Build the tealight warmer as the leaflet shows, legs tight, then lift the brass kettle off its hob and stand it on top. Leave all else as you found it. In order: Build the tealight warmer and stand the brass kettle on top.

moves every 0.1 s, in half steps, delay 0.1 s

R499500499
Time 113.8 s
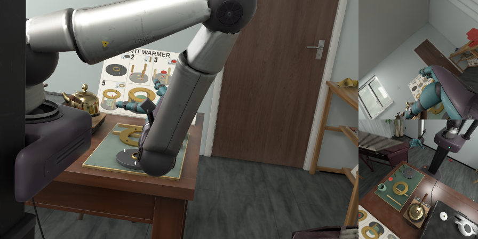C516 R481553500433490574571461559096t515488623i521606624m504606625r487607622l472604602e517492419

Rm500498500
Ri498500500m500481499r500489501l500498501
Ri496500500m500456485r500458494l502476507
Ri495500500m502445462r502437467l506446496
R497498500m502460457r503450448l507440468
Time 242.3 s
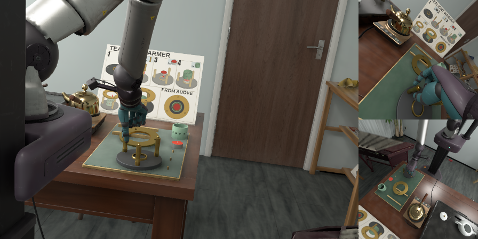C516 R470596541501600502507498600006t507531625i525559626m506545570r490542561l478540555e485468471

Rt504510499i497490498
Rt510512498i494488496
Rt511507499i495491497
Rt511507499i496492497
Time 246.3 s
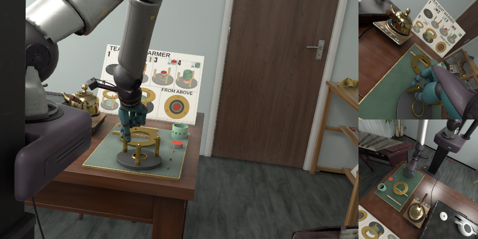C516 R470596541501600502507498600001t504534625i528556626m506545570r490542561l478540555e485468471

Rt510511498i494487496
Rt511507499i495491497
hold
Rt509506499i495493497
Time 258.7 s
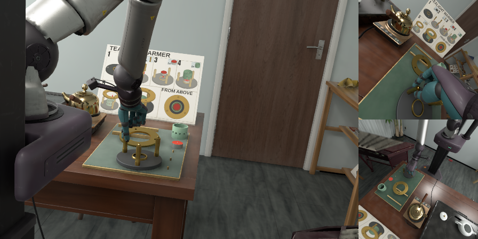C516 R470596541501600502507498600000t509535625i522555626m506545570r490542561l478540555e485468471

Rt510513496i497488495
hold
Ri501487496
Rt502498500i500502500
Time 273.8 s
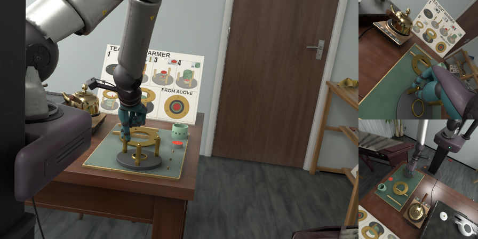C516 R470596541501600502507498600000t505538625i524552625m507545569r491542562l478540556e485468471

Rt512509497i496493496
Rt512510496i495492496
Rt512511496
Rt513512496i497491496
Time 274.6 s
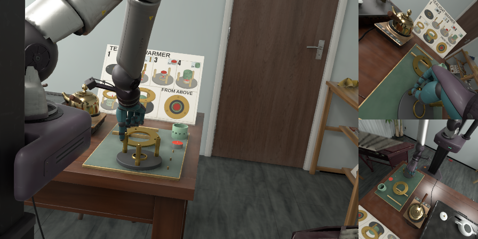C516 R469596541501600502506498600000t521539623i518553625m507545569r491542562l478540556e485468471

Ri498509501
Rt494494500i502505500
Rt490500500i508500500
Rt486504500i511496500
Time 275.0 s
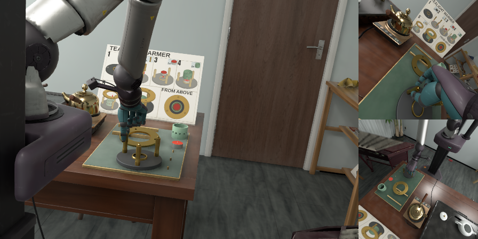C516 R470596541501600502507498600009t517530624i516562626m507545569r491542562l478540556e485468471

Rt488506500i510494500
Rt496508500i504493500
Rt504510499i497490498
Rt510512498i494488496
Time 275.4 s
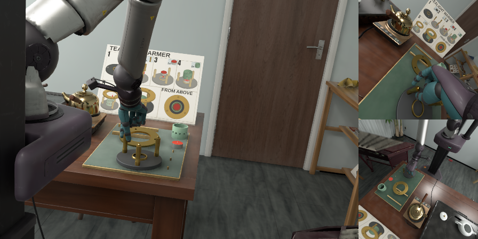C516 R470596541501600502507498600001t503535624i528556626m507545569r491542562l478540556e485468471

Rt512508499i495491497
hold
Ri496493497
Rt511508498
Rt512509497i496493496
Rt513510497i496492496
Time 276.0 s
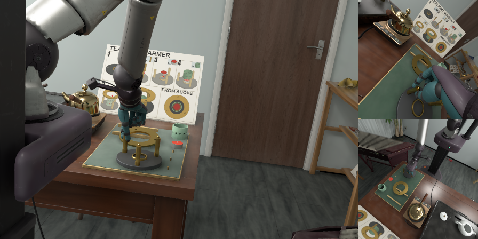C516 R470596541501600502507498600000t505537624i524552625m507545569r491542562l478540556e485468471

Rt514510497i496492496
Rt514511497
Ri497491496
Rt511511497
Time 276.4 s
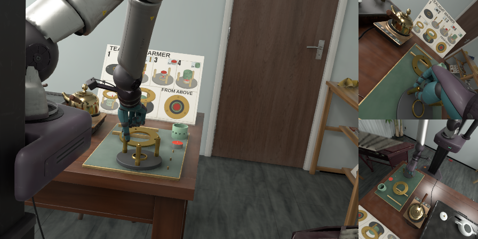C516 R470596541501600502507498600000t505535624i519554625m507545569r491542562l478540556e485468471

Rt511505498i499496498
Rt509497500i500503500
Rt508494500i500506500
hold
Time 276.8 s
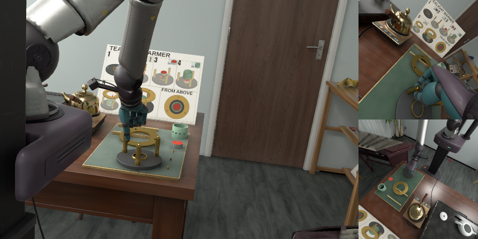C516 R471596541501600503507497600003t510533624i516557625m507545569r491542562l478540556e485468471

Rt501498500
hold
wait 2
Rt499501500i499502500m500499504r500500502l500500501
Rr499500502l500500502
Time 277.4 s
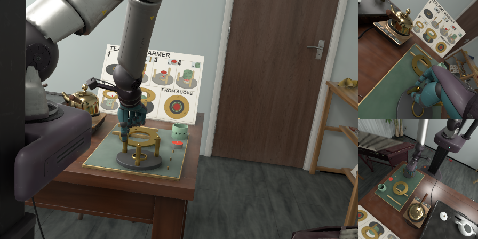C516 R470596541501600502507498600010t516529624i516562625m507545569r491542562l478540556e485468471

Rt500499500i499503500m500499504r499500502
R501498496l500500502
Rr500499501
R503498494
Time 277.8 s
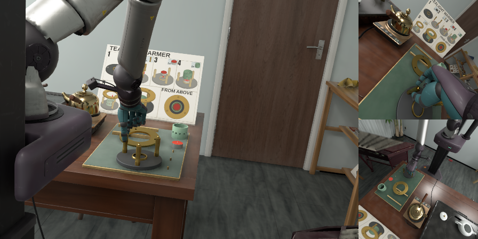C516 R470596541501600502507498600011t515529624i515565625m507544574r490542564l478540558e485468471

Rr500499501l501499501
hold
Rr500499501
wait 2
Rt500504500i501496500
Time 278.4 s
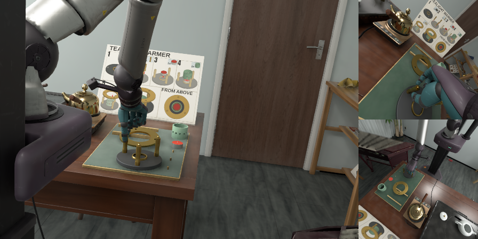C516 R471596540501600502507498600011t515528624i515565625m507544574r490540566l479539560e485468471

hold
Ri500496500
Rt500503500i500496500
Rt500503500i500496500
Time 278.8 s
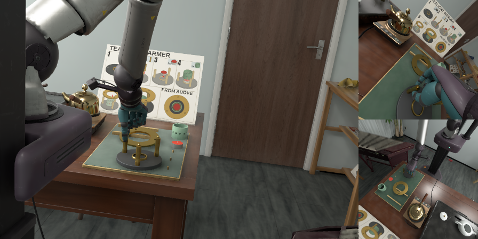C516 R471596540501600502507498600006t515532624i516561625m507544574r490540566l479539560e485468471

Rt500503500i499500500
Rt500501500i500498499
Rt501510497i502488496m500500498r500500498l500500499
Rt502519493i504478492m500500497r500500497l500500497
Rt502524490i505474489m500500497l501500497
Rm500500497r500500497
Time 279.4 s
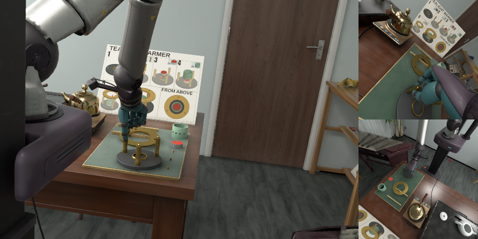C516 R471596541501600502507498600001t516535624i516558625m507544572r490540564l479539558e485468471

Rt502524490m500500497r500500497l501501498
Rm500500497l501500498
Rm500500497r500500497l500500498
Rm500500497l500500498
Rm500500497r500501497l500500498
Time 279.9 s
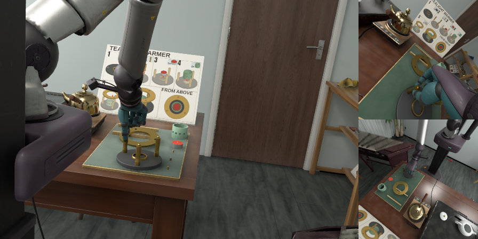C516 R471596540501600502507498600001t515535624i516558625m507544568r490540560l479539555e485468471

hold
R499498499500504500500m500500497r500501498l500501498
R499498499500518500500
R499498499500534500500
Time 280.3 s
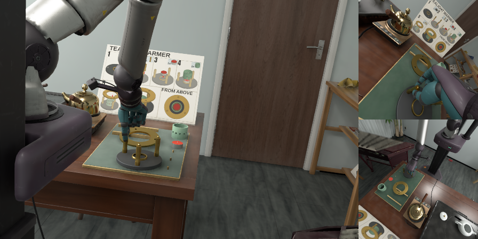C516 R471596541501600502508498600001t515535624i516558625m507544564r490541557l478540552e485468471

R499498499500544500500t503524490m500501499r500501499l500501499
R500498497499550499500
R500498497499550499500
R500498497499552499500t506524490r499502499e430490535
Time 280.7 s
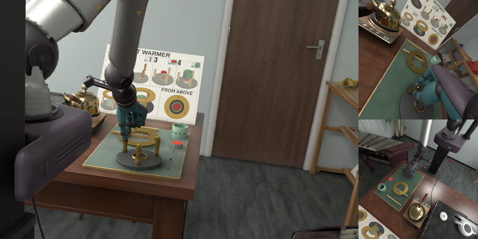C516 R470596541501600502531498595001t513535624i516558625m507545562r490542556l478541551e477465475

R500498497500552497500t507520492i504479491
R501498496501552499500
R501498496500550500500t508523491i504477490
R503498497500550500500t509524490i504476489
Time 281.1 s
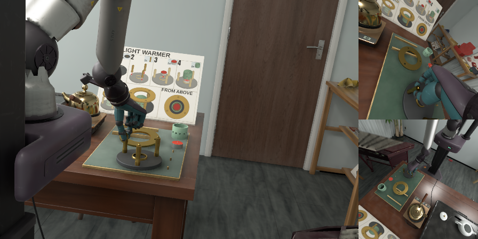C516 R470596541502600502556497583001t511535623i517558625m507545562r490543556l478541551e467464481

R501498499499550499500t510524490
R501498496499548499500t512524490
R501498496499534499500
hold
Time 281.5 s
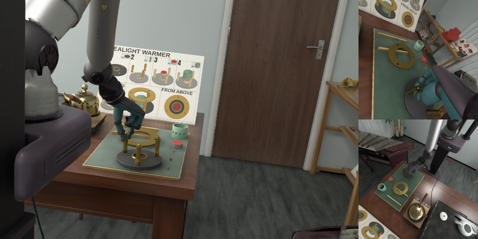C516 R470596541502600501576498566001t510535623i516557625m507545562r490543556l478541551e459464484

hold
Rt513525490i504477490
hold
hold
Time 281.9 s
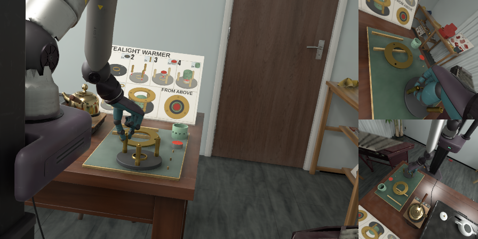C516 R471596540503600501579498562001t511535623i517557625m507545562r490543556l478541551e457464485

Rt508517494i501484493
Rt501504499i499496499
Rt499498500i499501500
Rt500496500i499503500
Rt501494500i499506500m500500501r500499501l500500501
Rt503494500i499506499m500499505r500498504l500499504
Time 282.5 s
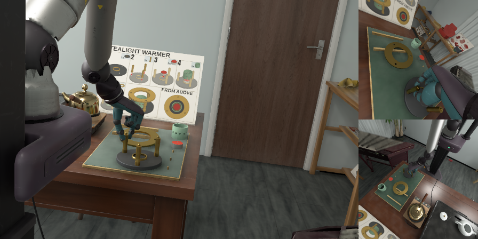C516 R470596540503600501579498562005t510533624i517560626m507545562r490543556l478541551e457464485

Rt503496501i499505500m500498507l500499503
Rt503499501i499502500m499498508r500499506l501498505
Rm499500506l501500503
Rm499500504r500500504l500501503
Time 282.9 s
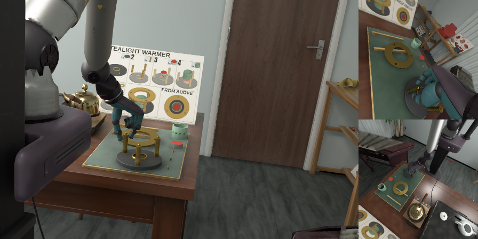C516 R470596540503600500579498562012t513527624i516566625m507543568r490541559l478540554e457464485

Rt501500500m500500502l500500502
Rm500500502r500500502
hold
Rl501500501
Rr500499501l501500501
R500494497t500492500i499508500
R500478497t500485500i499515500l500499501
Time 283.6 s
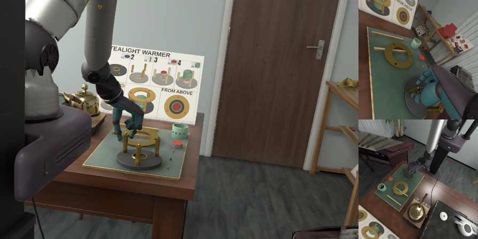C516 R470596540503600500579498562012t515528625i515566625m506543574r490541565l479540559e457464485

R503460500i500513500
R509444505500496497500
R517440514497488494500
R530454523494476489500
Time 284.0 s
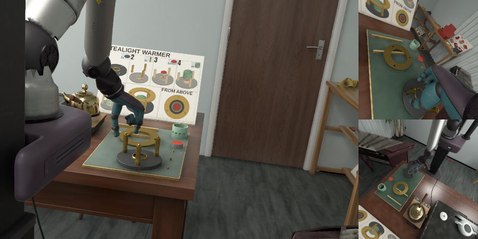C516 R471591541503600501578497562033t515514625i515580626m506543574r490540566l478539560e456461482

R542472535493466485500
R549486541493460482500
R553494546491456480500
R558498547491454478500
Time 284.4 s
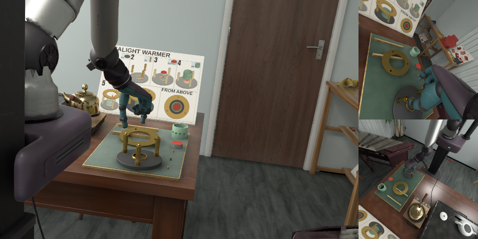C516 R476585546510599498568495573034t515513625i515581626m506543574r490540566l478539560e457459480

R558500547491454478500
R558500547491454478500
R558498547491454478500
R558498547491454478500
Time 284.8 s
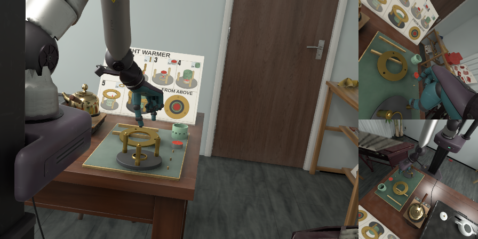C516 R486585553523597497546492588034t515513625i515581626m506543574r490540566l478539560e459462482

R558500547491454478500
R558500547493454479500
R556500546493456479500
R556500546493456479500
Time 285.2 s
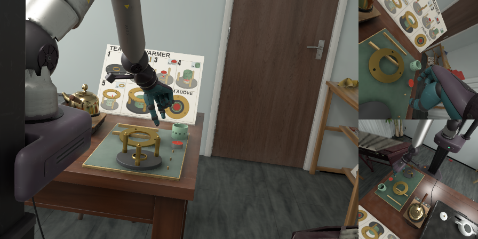C516 R495585561535594499522493597034t515513625i515581626m506543574r490540566l478539560e463465484

R553500543493456479500
R552502539493458479500
R543510533493462482500
R536524526494472486500
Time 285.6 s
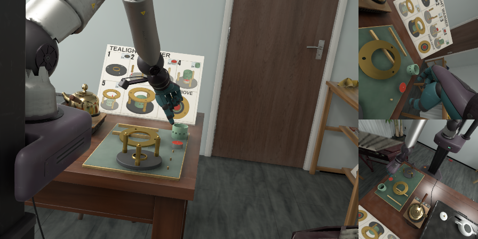C516 R504585569545589504497497600034t515513625i515581626m506543574r490540566l478539560e469470485

R526538519497480492500
R516548512
R510550504
R503544500
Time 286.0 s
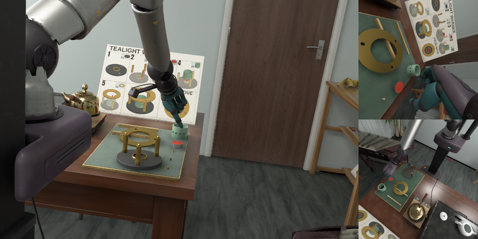C516 R509590573550586508484500599034t515513625i515581626m506543574r490540566l478539560e475476487

R501536499
hold
hold
hold
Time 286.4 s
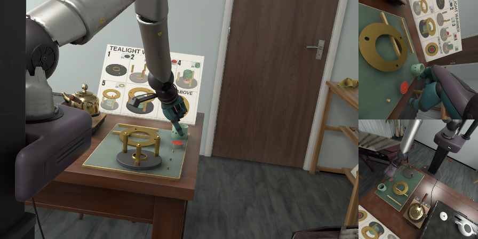C516 R510596573550586508483500599034t515513625i515581626m506543574r490540566l478539560e479482488

hold
R499512499
R497526497
R497538497e520532505
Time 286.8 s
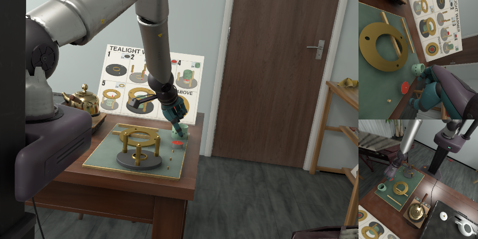C516 R510597573550586509483500599034t515513625i515581626m506543574r490540566l478539560e480482488

R499544499e523538505
R500542497
R499538499
R500530497
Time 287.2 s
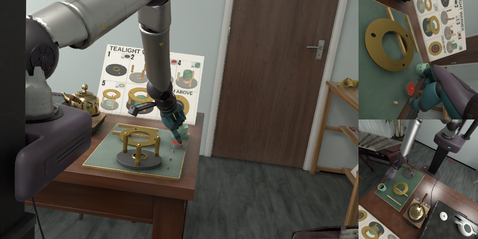C516 R510604573550586508483500599034t515513625i515581626m506543574r490540566l478539560e483487489

R500522497
hold
hold
hold
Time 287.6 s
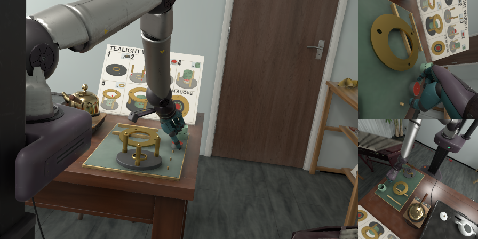C516 R510608573550586508483500599034t515513625i515581626m506543574r490540566l478539560e485491489

hold
Rt500506500i500495500
hold
Ri500495500
Rt500504500i500495500
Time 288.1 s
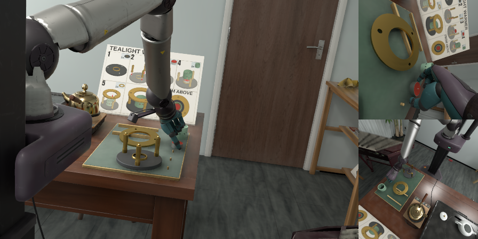C516 R510608573550586508483500599030t515515625i515578626m506543574r490540566l478539560e485491489

Rt500504500i500495500
Rt500504500i500495500
Rt500505500i500495500
Rt500501500i500499500
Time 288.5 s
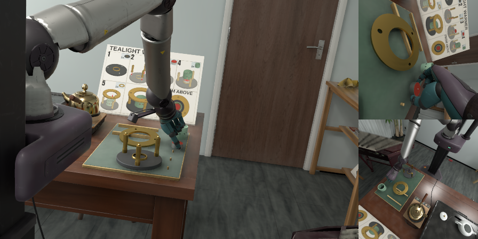C516 R510608573550586508483500599021t515521625i515572626m506543574r490540566l478539560e485491489

Rt500504499i500495499m500500499l501500499
Rt501509498i501491498m500500497r500500497l501500497
hold
Rt501509498i501490498m500500497r500500497l501500497
Rt500509498m500500497r500500497l501501497
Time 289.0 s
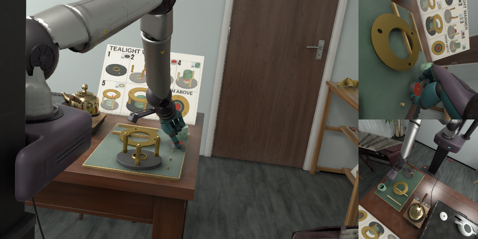C516 R510608573550586508483500599019t515523624i516571625m506543571r490540563l479539557e485491489

Rm500500497
Rm500500497r500500497l500500498
Rm500500497r500501497l500500498
hold
R500496500m500500497r500501498l500501498
R500484500
R500468500
